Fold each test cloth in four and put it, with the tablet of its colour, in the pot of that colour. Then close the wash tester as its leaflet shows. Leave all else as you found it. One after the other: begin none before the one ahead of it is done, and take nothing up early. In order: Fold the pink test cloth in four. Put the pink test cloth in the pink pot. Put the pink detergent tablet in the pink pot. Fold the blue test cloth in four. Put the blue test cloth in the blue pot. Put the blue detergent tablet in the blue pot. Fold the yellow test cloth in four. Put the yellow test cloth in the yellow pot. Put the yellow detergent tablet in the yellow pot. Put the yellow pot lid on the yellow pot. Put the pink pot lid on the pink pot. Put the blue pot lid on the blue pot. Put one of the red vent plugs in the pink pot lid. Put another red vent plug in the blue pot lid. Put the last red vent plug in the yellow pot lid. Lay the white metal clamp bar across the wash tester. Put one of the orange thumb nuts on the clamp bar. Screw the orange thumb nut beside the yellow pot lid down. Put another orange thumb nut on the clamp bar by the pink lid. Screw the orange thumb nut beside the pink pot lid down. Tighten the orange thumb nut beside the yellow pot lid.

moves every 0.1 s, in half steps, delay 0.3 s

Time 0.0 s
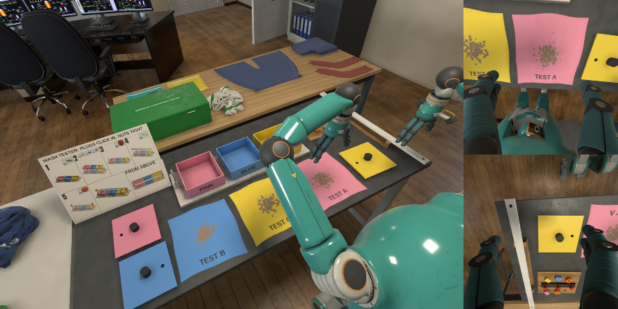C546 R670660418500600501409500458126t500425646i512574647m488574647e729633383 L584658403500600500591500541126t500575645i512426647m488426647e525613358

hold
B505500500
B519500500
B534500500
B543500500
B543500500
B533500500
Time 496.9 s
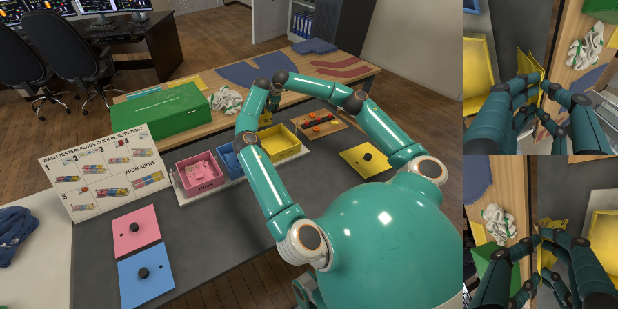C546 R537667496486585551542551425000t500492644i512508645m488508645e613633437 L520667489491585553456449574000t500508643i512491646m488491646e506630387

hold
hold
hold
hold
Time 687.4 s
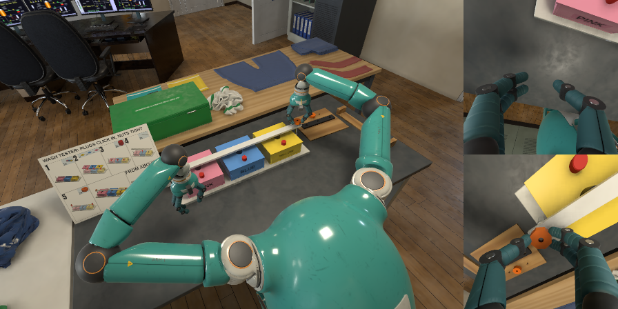C546 R569672470500600500405500532026t500477645i512520646m488520646e628634429 L455670361500600500581500558039t500529646i512472647m488472647e417630300

R500500502500606498500i500486495
R500500502500606500500t500521492i500484495m500486495e502492496
R500500500502604500500
R500500500500604500500
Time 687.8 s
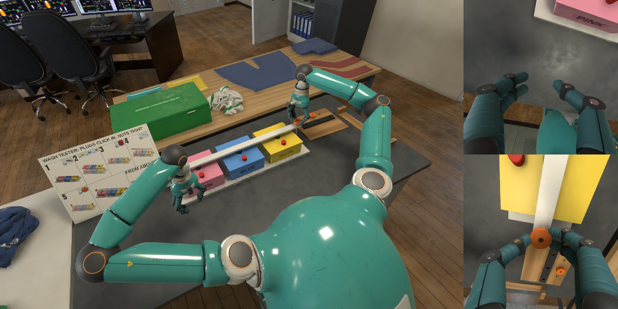C546 R569672470500600500456500590026t500477645i512520646m488520646e628633429 L455670361500600500581500558039t500529646i512472647m488472647e417630300

R502500502500604500500
R502500502500604498500t500515495i500489496m500490497e500490496
R500500500500604498500
R500500500500604500500t500518493i500487495m500488496
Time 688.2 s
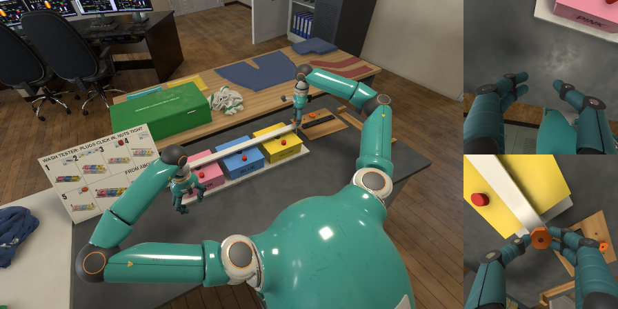C546 R568672470500600500532500595025t500478645i512520646m488520646e628632428 L455670361500600500581500558039t500529646i512472647m488472647e417630300

R502500500500606500500t500519493i500486495m500487496
R502500500500606498500
R500500500500582498500e498492498
R500500500500538500500t500521492i500485495m500486495
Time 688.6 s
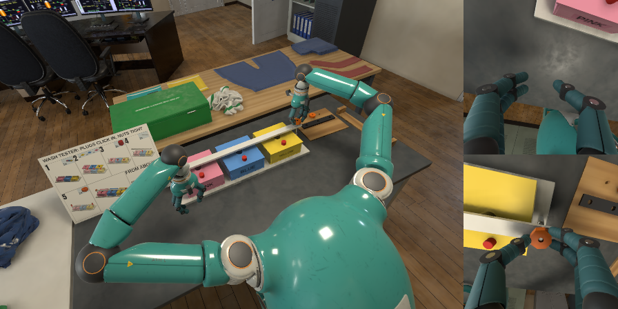C546 R568672470500600500590500544026t500477645i512520646m488520646e628631428 L455670361500600500581500558039t500529646i512472647m488472647e417630300

hold
hold
Rt500516494i500488496m500489496
Rt500505498i500496499m500496499
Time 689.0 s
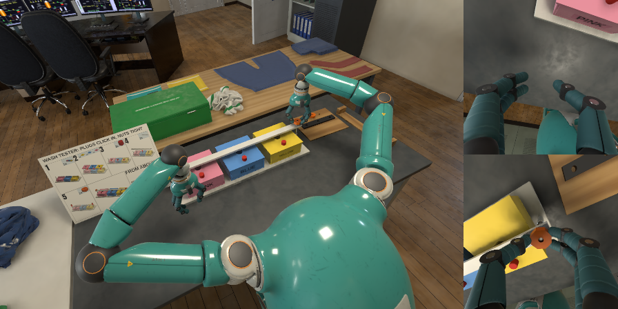C546 R568672470500600500600500499025t500478645i512520646m488520646e628630428 L455670361500600500581500558039t500529646i512472647m488472647e417630300

Rt500499500i500501500m500501500
Rt500498500i500502500m500502500
Rt500497500i500503500m500503500
Rt500496500i500504500m500504500
Rt500494500i500508500m500507500
Rt500497500i500506500
hold
